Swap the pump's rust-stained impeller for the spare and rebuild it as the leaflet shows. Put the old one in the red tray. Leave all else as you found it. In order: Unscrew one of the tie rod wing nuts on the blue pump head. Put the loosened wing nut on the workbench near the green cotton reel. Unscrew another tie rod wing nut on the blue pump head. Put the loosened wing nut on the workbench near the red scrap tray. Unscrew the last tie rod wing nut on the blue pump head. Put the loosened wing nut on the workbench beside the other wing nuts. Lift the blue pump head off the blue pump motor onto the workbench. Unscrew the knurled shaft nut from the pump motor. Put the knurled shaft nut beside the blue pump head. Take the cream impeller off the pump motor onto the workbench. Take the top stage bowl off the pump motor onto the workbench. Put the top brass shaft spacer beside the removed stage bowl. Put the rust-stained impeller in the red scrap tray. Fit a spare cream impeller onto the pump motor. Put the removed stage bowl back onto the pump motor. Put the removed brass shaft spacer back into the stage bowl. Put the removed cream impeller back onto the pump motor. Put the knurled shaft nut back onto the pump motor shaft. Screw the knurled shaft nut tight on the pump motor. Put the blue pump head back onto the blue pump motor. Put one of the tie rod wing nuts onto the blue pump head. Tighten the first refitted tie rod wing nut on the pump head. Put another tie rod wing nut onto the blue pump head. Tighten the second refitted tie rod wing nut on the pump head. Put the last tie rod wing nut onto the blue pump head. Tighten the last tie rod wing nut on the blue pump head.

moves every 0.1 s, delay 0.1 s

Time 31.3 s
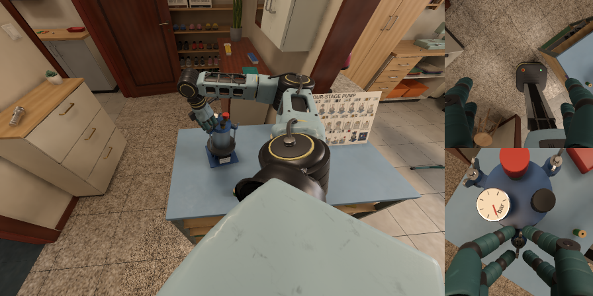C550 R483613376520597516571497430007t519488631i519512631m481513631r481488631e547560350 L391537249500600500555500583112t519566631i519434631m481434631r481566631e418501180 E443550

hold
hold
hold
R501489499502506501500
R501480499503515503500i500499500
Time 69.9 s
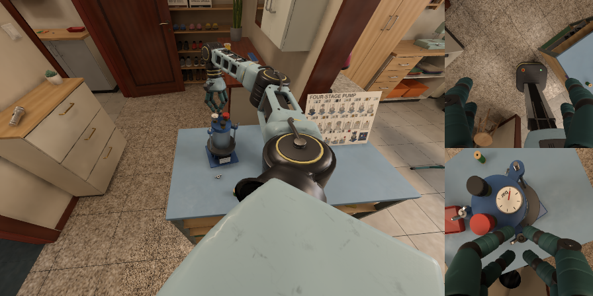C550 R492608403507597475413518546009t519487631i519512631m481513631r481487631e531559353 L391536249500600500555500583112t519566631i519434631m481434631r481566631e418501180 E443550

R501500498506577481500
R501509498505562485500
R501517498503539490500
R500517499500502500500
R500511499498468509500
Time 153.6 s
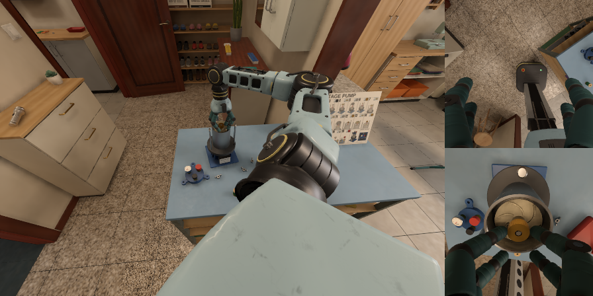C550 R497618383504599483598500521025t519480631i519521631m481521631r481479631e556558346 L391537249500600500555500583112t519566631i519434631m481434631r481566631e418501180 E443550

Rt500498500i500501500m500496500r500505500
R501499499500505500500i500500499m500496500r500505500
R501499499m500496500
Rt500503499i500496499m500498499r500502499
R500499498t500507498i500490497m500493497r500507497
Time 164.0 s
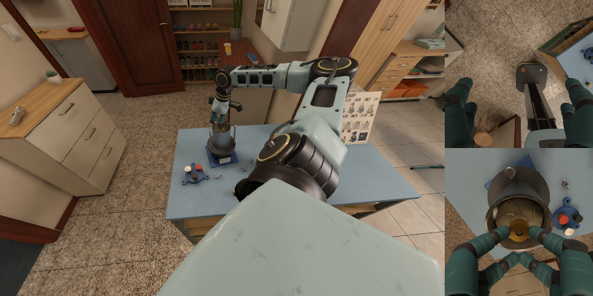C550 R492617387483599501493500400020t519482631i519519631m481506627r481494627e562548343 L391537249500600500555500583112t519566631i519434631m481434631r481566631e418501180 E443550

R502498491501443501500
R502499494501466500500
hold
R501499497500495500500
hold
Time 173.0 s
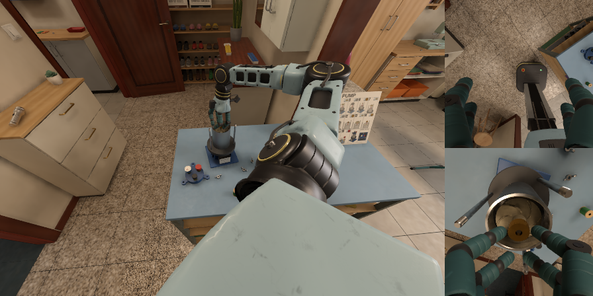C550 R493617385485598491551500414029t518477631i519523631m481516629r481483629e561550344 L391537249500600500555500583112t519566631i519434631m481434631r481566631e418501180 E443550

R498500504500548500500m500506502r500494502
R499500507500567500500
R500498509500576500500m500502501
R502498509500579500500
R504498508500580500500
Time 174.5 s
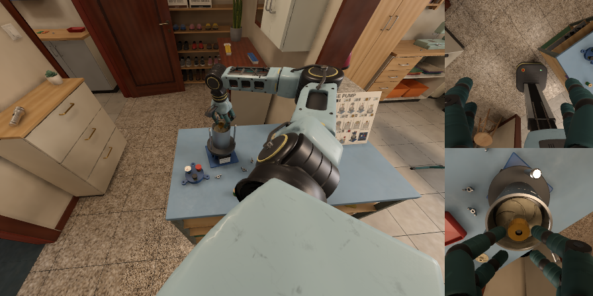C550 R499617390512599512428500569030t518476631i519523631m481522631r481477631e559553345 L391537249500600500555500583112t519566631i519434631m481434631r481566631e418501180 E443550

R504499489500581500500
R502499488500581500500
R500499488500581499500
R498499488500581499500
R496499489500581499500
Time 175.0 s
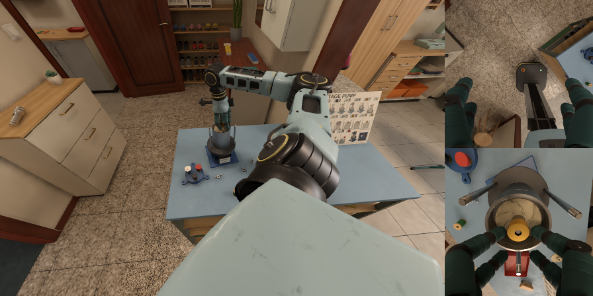C550 R500617386516599495528500596030t518476631i519523631m481522631r481477631e556558346 L391537249500600500555500583112t519566631i519434631m481434631r481566631e418501180 E443550

R494499490500581499500
R492499492500581500500
R491499494500577500500t500505500i500494500m500495500r500505500
R493499496500557500500t500510500
Rt500504500i500494500m500495500r500505500
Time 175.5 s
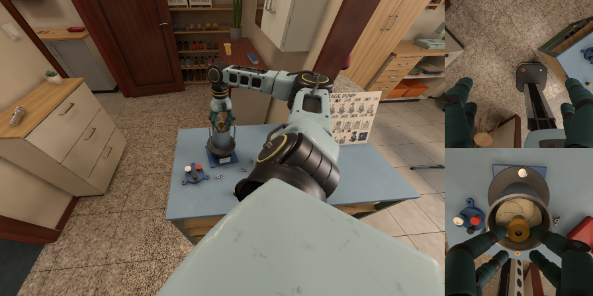C550 R497617383502599483599500514023t518480631i519520632m481519631r481480631e557557346 L391537249500600500555500583112t519566631i519434631m481434631r481566631e418501180 E443550

Rt500499500i500499500m500495500r500505500
R500499498500505500500t500503499i500495498m500498499r500503499
Rt500508498i500489496m500493497r500508497
Rt500512496i500484494m500488495r500513495
R501499498t500513495i500482493m500487494r500513494
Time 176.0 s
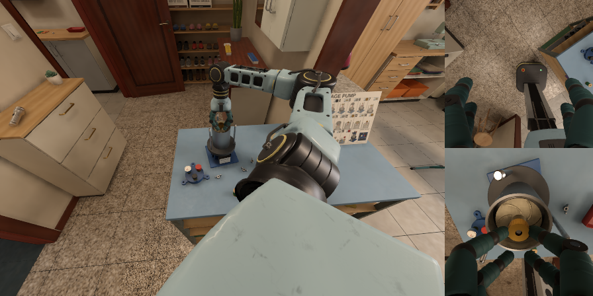C550 R496617383500598483600500502022t518481631i519519631m481513629r481487630e557556346 L391537249500600500555500583112t519566631i519434631m481434631r481566631e418501180 E443550

R501499498500496500500i500482493m500490496r500509496
R504499499500476500500t500512496m500495498
R507499500500452500500
R509499502500433500500
R510498504500424500500
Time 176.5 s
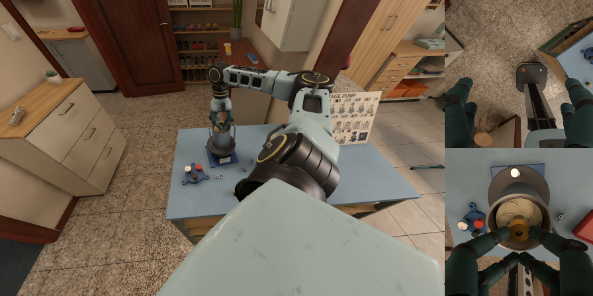C550 R498617383505598483595500530020t518482631i519519631m481507627r481494627e557557346 L391537249500600500555500583112t519566631i519434631m481434631r481566631e418501180 E443550

R509498506500421500500
R507498507500420500500
R505499509500419500500
R503499509500419500500
R500499509500419500500
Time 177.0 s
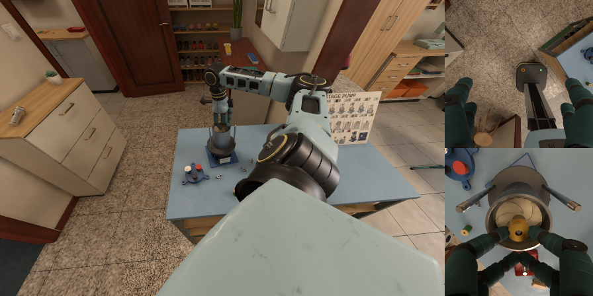C550 R501617386517599496520500598020t518482631i519518631m481507627r481494627e556559347 L391537249500600500555500583112t519566631i519434631m481434631r481566631e418501180 E443550

R498499509500419500500
R496498508500419500500
R494498507500419500500
R492498505500419500500
R491498503500419500500e510484494
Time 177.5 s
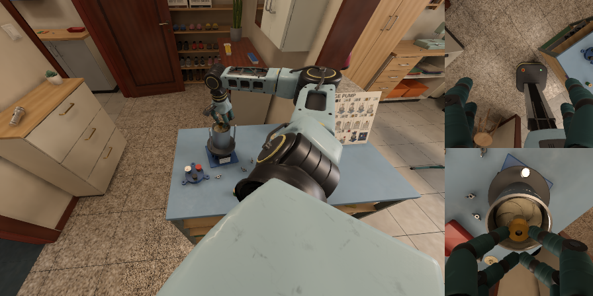C550 R499617390511599513422500563020t518482631i519518631m481507627r481494627e559554345 L391537250500600500555500583112t519566631i519434631m481434631r481566631e418501180 E443550

R491498501500419501500e509486494
R490498499500419501500
R490499496500419501500
R491498494501419500500
R492498492501419501500
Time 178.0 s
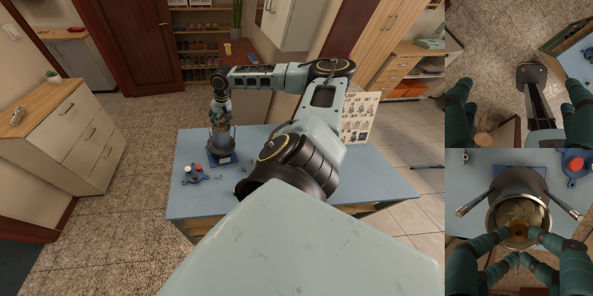C550 R494617391491599515413500450020t518482631i519518631m481507627r481494627e562547342 L391537249500600500555500583112t519566631i519434631m481434631r481566631e418501180 E443550

R494498491501419500500
R496498489500419501500
R498499488500419500500
R500499488500419500500
R502498488500423501500
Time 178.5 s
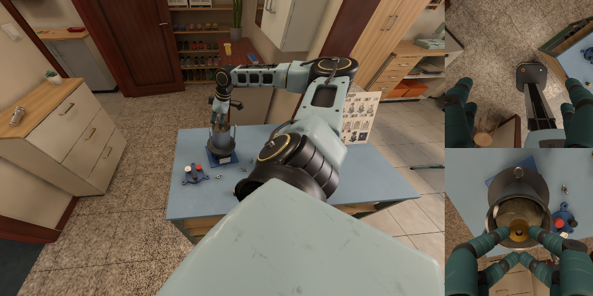C550 R492617387483599501493500400020t518482631i519519631m481507627r481494627e563547342 L391537249500600500555500583112t519566631i519434631m481434631r481566631e418501180 E443550

R502497491500443501500
R501495494500466501500
hold
hold
hold
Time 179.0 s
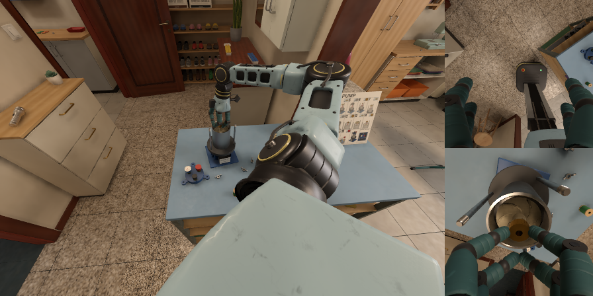C550 R492616385485598491551500414020t518482631i519519631m481507627r481494627e561550344 L391537249500600500555500583112t519566631i519434631m481434631r481566631e418501180 E443550

hold
hold
R501493498
R501485498501501500500
R498472498501506500500
R493461497500511500500
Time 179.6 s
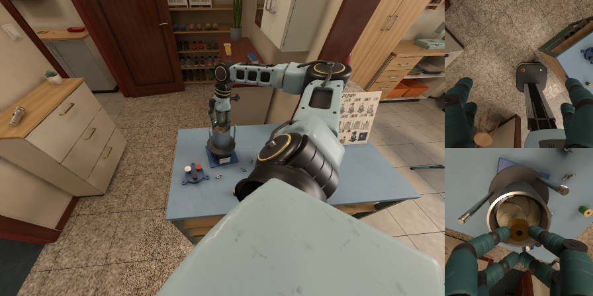C550 R493615385485598491552500414020t518482631i519519631m481507627r481494627e561550343 L391537249500600500555500583112t519566631i519434631m481434631r481566631e418501180 E443550

R482460495500515500500
R471468492500517500500
R457487488500520500500
R447506485500523500500
R441525483500525500500
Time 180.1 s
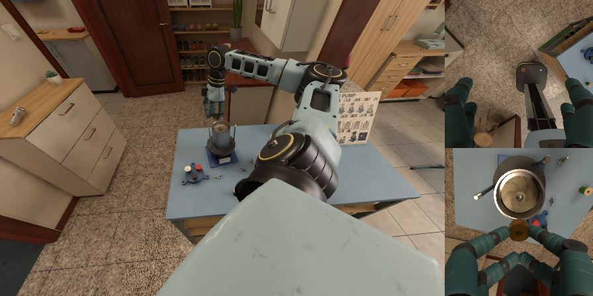C550 R483603383483598495532500405020t518482631i519519631m481507627r481494627e556556347 L391537250500600500555500583112t519566631i519434631m481434631r481566631e417501180 E443550

R440538483500526501500
R443547483500527501500
R447553484501527501500
R451558485501527501500
R455562486501527501500
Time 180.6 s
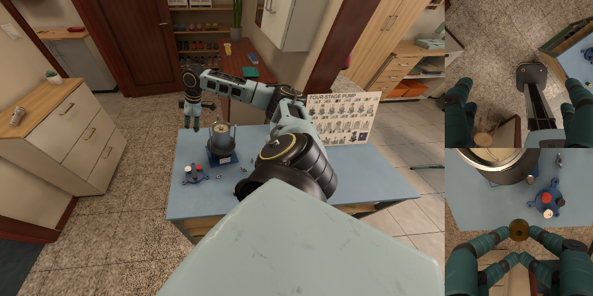C550 R463616378483598499501499400020t518482631i519519631m481507627r481494627e543570349 L391537249500600500555500583112t519566631i519434631m481434631r481566631e418501180 E443550

R460566488501527501500
R465569489501527500500
R471572491501526500500
R476573493501523500500
R484570494501516501500
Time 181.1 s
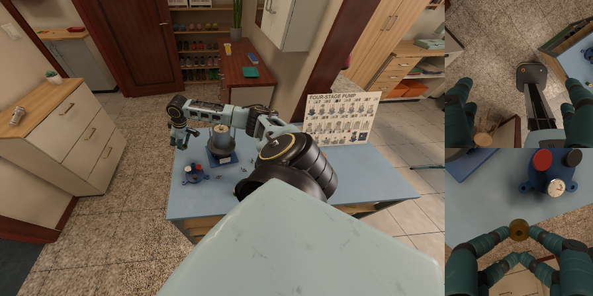C550 R446645374484599506462499408020t518482631i519519631m481507627r481494627e526587345 L391537249500600500555500583112t519566631i519434631m481434631r481566631e418501180 E443550

R491564496501509501500
R497553497
R500542498
R502530498
R502521499
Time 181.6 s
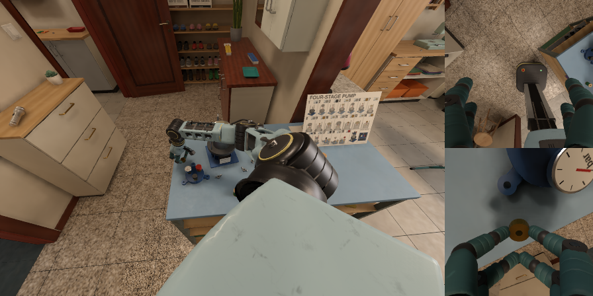C550 R442666373484598508452499412020t518482631i519519631m481507627r481494627e520594341 L391537249500600500555500583112t519566631i519434631m481434631r481566631e418501180 E443550

hold
R501505500
hold
hold
hold
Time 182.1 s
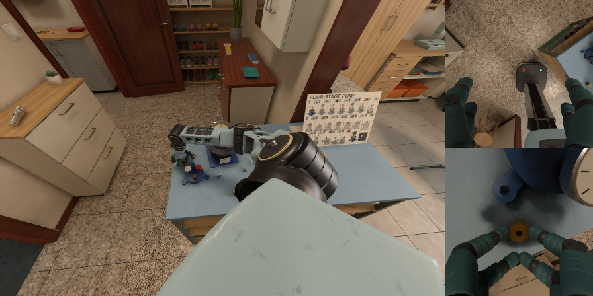C550 R442671373484598508452500412020t518482631i519519631m481507627r481494627e519595340 L391537249500600500555500583112t519566631i519434631m481434631r481566631e418501180 E443550

hold
hold
R501499499
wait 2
Rt500506498i500491497m500498499r500502499
Rt500501500i500501500m500501500r500501500
Rt500498500i500502500m500502500r500498500
R501499500t500495500i500503500m500504500r500496500
Rt500494500i500504500m500509502r500490502
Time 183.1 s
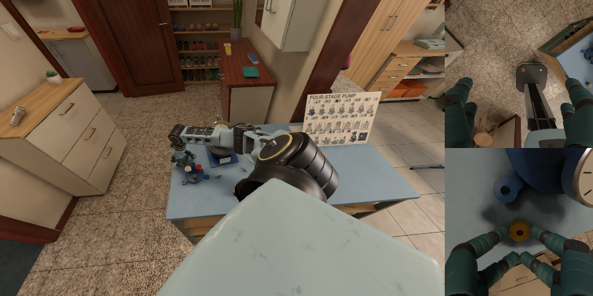C550 R442671373484598508452500412024t518481631i519521632m481508627r481493627e519595340 L391537249500600500555500583112t519566631i519434631m481434631r481566631e418501180 E443550

Rt500496500m500511503r500488503
R501499499t500499500i500501500m500511503r500489503
Rr500492502
R501493498m500505501r500495501
R501483499r500497501
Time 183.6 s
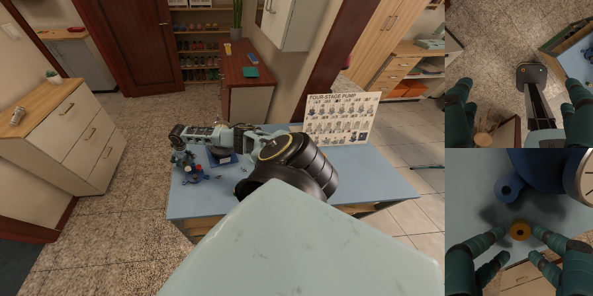C550 R442671374484598508452500412031t518476631i519524632m481521630r481479630e519595340 L391537249500600500555500583112t519566631i519434631m481434631r481566631e418501180 E443550

R502465499502504501500t500502500i500495499m500497500r500503500e512487510
R503447500506510503500t500505499i500490497m500491498r500509498
R507432500509515504500t500502500i500495499m500497500r500503500
R512424502511519505500i500501501m500502501r500497501
R517420504511521506500i500504501r500495501
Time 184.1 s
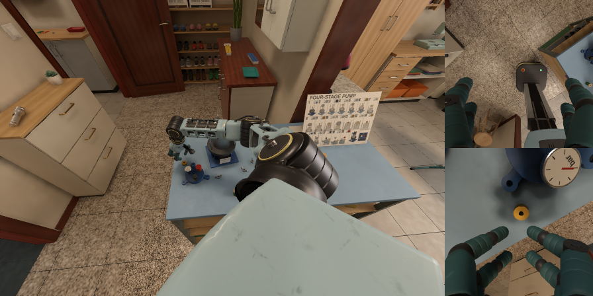C550 R444652374482597518441504419023t518479631i519518630m481518630r481482630e527589344 L391537249500600500555500583112t519566631i519434631m481434631r481566631e418501180 E443550

R523420505511522507500
R530422507510522507500m500502500
R538426510510523507500
R547432513509523507500
R555438515509523508500
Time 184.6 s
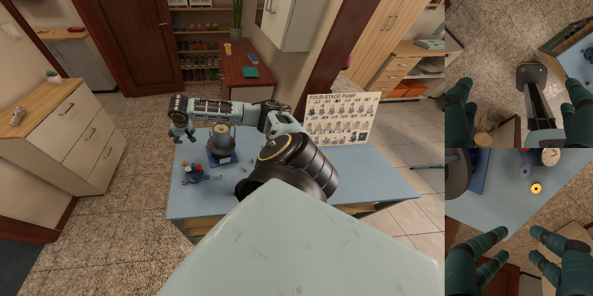C550 R455622378481591537419508441026t518479631i519521631m481521631r481478631e542576348 L391537249500600500555500583112t519566631i519434631m481434631r481566631e418501180 E443550

R563447517508523508500
R569456519508523509500
R572468520507522508500e553403473
R573479519505519507500e543408464
R567489518503514505500e532429462
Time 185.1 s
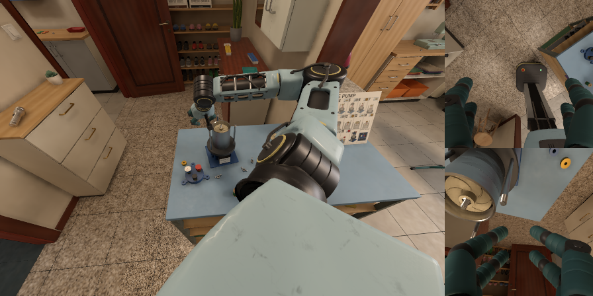C550 R481606386484584552405502468026t518479631i519522631m481522631r481478631e563544342 L391537249500600500555500583112t519566631i519434631m481434631r481566631e417501180 E443550

R555498514501509503500
R539503510
hold
R510502502500501500500
hold
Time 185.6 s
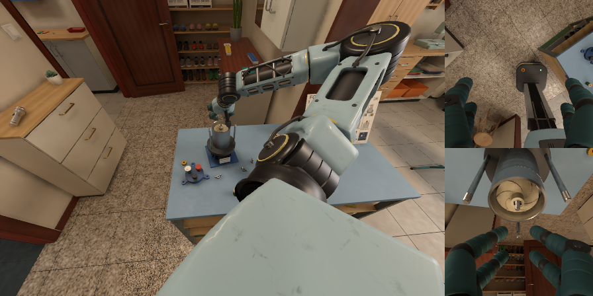C550 R495606390486583554403500475026t518479631i519522631m481522631r481478631e568531333 L390536250500600500555500583112t519566631i519434631m481434631r481566631e417501180 E443550

hold
hold
R500510498
R500521498
R500529498
R500531498
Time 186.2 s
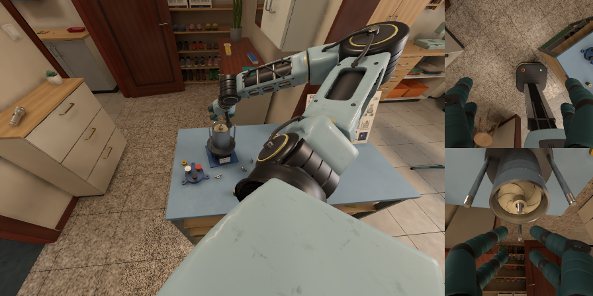C550 R496608390486583554403500476026t518479631i519522631m481522631r481478631e568531334 L391536250500600500555500583112t519566631i519434631m481434631r481566631e418501180 E443550

R500526498
R500521498
R500512498
hold
hold
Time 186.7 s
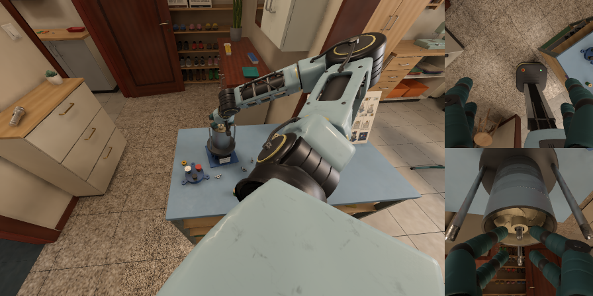C550 R496619390486583554403500476026t518479631i519522631m481522631r481478631e566536337 L391536250500600500555500583112t519566631i519434631m481434631r481566631e418501180 E443550

Rt500504500i500495500m500496500r500505500
hold
Rt500504500m500496500r500505500
Rt500504500i500495500m500496500r500505500
Rt500504500i500498500m500496500r500505500
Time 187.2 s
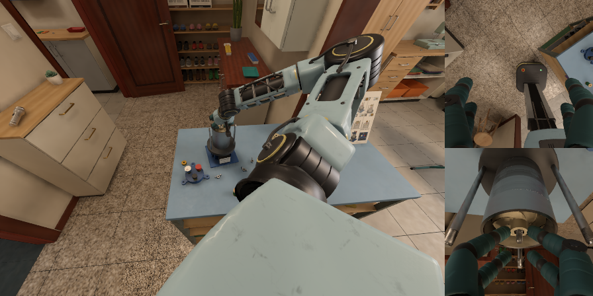C550 R496619390486583554403500475018t518483631i519518631m481518631r481483631e566536337 L391536250500600500555500583112t519566631i519434631m481434631r481566631e418501180 E443550

Rt500499500i500501500m500496500
Rt500502499i500495498m500497499r500503499
Rt500505498i500489496m500494497r500506497
Rt500509497i500485495m500490496r500511495
Rr500509496
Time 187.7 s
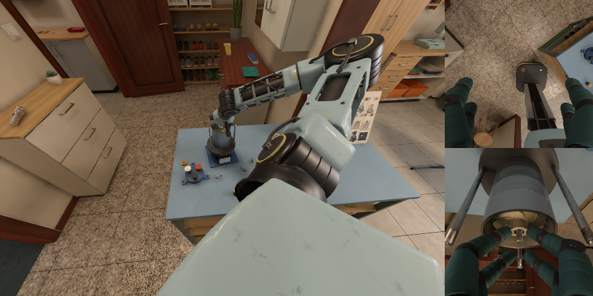C550 R496619390486583554403500475015t518484631i519516631m481511629r481490629e566536337 L391536250500600500555500583112t519566631i519434631m481434631r481566631e418501180 E443550

Rt500509497m500494498
hold
hold
R501493498
R500486498
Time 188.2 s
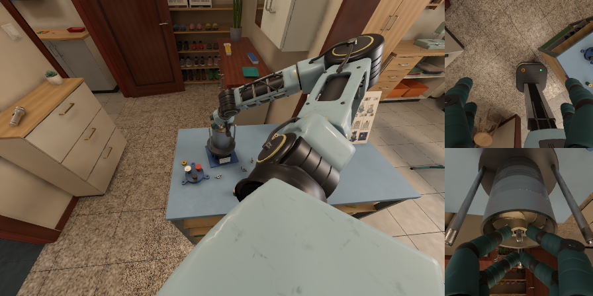C550 R496619390486583554403500475014t518485631i519516631m481507628r481494628e566536337 L391536250500600500555500583112t519566631i519434631m481434631r481566631e418501180 E443550

R500473499
R497464499500501500500
R486461502501504500500
R472465504500508500500
R454479508500511500500
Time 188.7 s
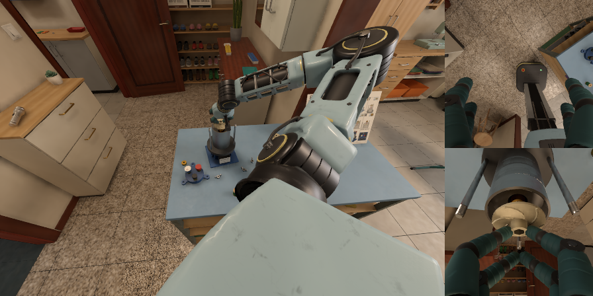C550 R494610390487583554403500477014t518485631i519516631m481507628r481494628e567533335 L391536250500600500555500583112t519566631i519434631m481434631r481566631e418501180 E443550

R442497511500514500500
R439520512500516500500e439614534
R442539510500518500500
R449555506501518500500
R457565502502517500500
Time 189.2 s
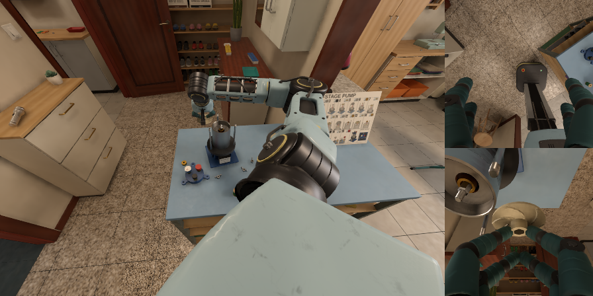C550 R473612396498584555400500497014t518485631i519516631m481507628r481494628e546572348 L391537250500600500555500583112t519566631i519434631m481434631r481566631e418501180 E443550

R466571500502517500500
R475576499502517500500
R482579499502516500500
R488580499502515500500
R493576499502511500500
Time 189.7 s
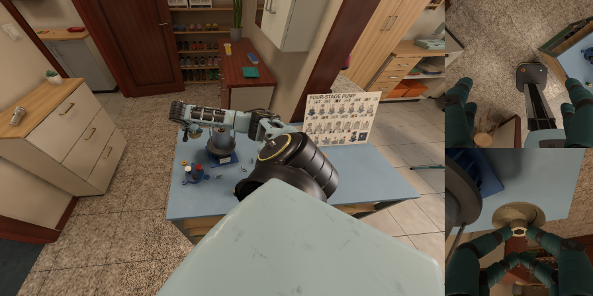C550 R462637397510583554402500518014t518485631i519516631m481507628r481494628e530587345 L391537249500600500555500583112t519566631i519434631m481434631r481566631e418501180 E443550

R496569498
R499557498
R500545497
R501532498
R501522498
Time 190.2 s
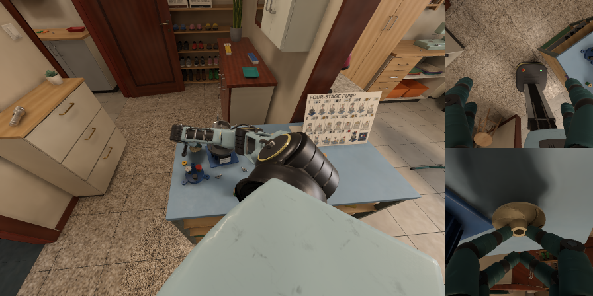C550 R460664397516583554404500528014t518485631i519516631m481507628r481494628e519597338 L391537249500600500555500583112t519566631i519434631m481434631r481566631e418501180 E443550

hold
hold
R500501499
hold
hold
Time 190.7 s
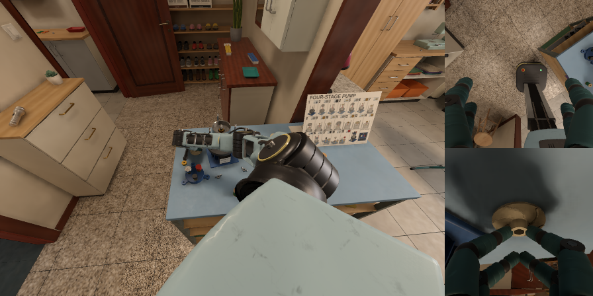C550 R460669397515583554404500527014t518485631i519516631m481507628r481494628e518598337 L391537249500600500555500583112t519566631i519434631m481434631r481566631e418501180 E443550

hold
Rt500504498i500493497m500498499r500502499
Rt500499500i500499500m500499500r500499500
Rt500498500i500502500m500502500r500498500
Rt500496500i500504500m500504500r500496500
Rt500495500i500506500m500509501r500491501
Ri500504500m500510502r500489502
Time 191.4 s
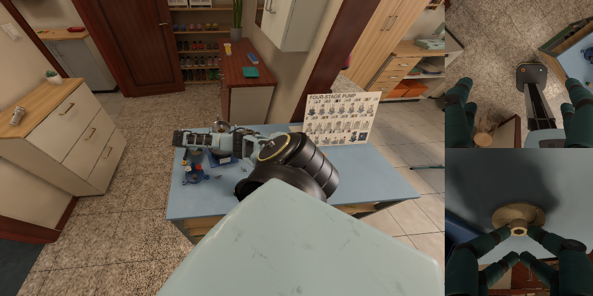C550 R460669397515583554404500527019t518482631i519518631m481509628r481492628e518598337 L391537249500600500555500583112t519566631i519434631m481434631r481566631e418501180 E443550

Rm500509502r500490502
Rm500506502r500493502
R501493499m500504501
R501482499
R501466499t500488501i500512500m500514501r500486501
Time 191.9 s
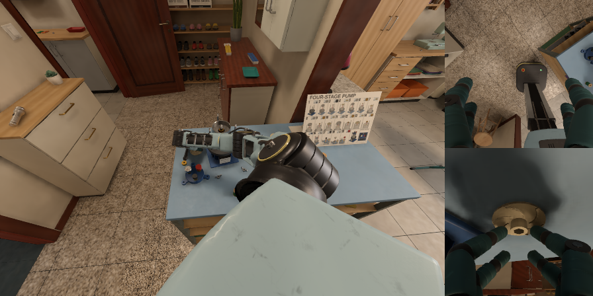C550 R460668397515583554404500527027t518478631i519522631m481520631r481480630e519598338 L391537249500600500555500583112t519566631i519434631m481434631r481566631e418501180 E443550

R500449499t500476501i500524500m500525501r500475501
R501435499t500470500i500530500m500531500r500469500e514480516
R501426499e513476517
R503421499498504502500
R504419499495510507500i500505499
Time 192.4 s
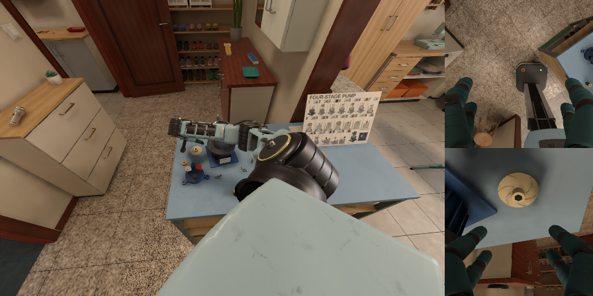C550 R460650397515583555404499527083t518449632i519549632m481549632r481451632e524593342 L391537249500600500555500583112t519566631i519434631m481434631r481566631e418501180 E443550

R509418498491518512500
R514419497488525517500
R525423494485531519500
R537430491483535520500e521477510
R551442487482537519500e539469509
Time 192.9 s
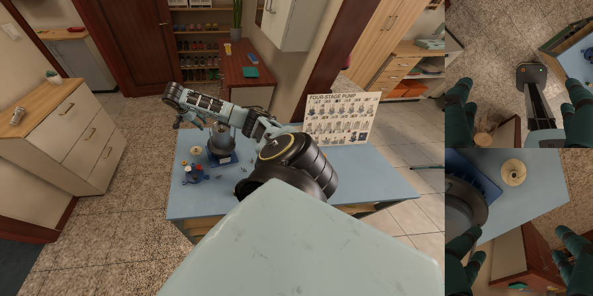C550 R464619396511590542413488549091t518446631i519554631m481554631r481446631e528584347 L391537249500600500555500583112t519566631i519434631m481434631r481566631e418501180 E443550

R563457484481539517500e558456506
R566472483481537514500e568448499
R562487483482533510500e565442493
R553498484484528507500e556421487
R540507487486524505500e538419487
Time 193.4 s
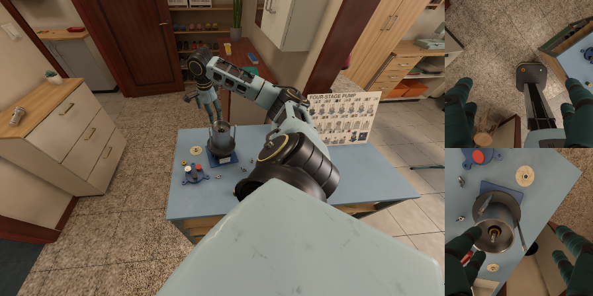C550 R485604391504599516450488586092t518446631i519554631m481554631r481446631e550568348 L391537249500600500555500583112t519566631i519434631m481434631r481566631e418501180 E443550

R527514490488521504500e520437490
R515514493492516503500e507465494
R508510496495510502500e503487497
hold
R503501499499502501500
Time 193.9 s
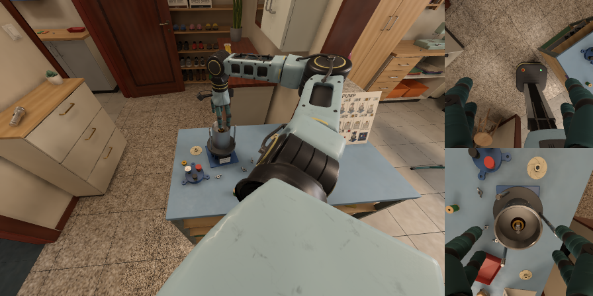C550 R496609387501600501474499597092t518446631i519554631m481554631r481446631e560546344 L391537250500600500555500583112t519566631i519434631m481434631r481566631e418501180 E443550

hold
hold
R501510497
R500521497
R500530497
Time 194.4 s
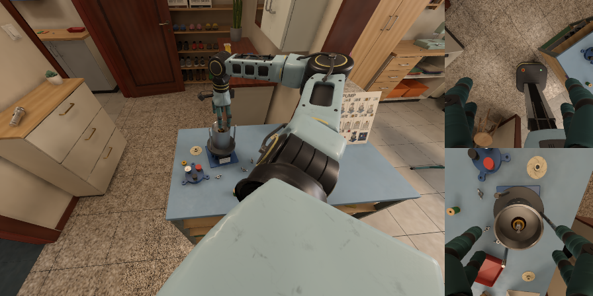C550 R496610387500600500476500597092t518446631i519554631m481554631r481446631e559546344 L391537249500600500555500583112t519566631i519434631m481434631r481566631e418501180 E443550

R501531498
R501527498
R501521498
hold
R500506498
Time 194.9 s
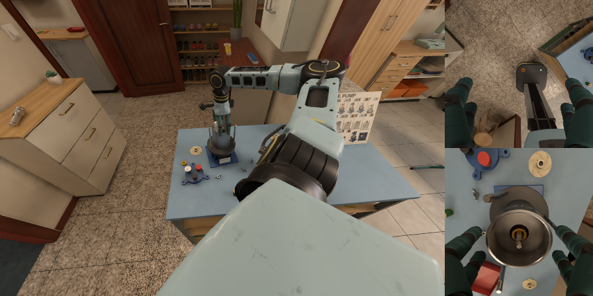C550 R497620387500600500475500597092t518446631i519554631m481554631r481446631e559550345 L391537249500600500555500583112t519566631i519434631m481434631r481566631e418501180 E443550

hold
Rt500506500i500494500m500494500r500506500
Rt500512500i500488500m500488500r500512500
Rt500512500i500488500m500488500r500512500
Rt500503500i500493500m500493500r500507500
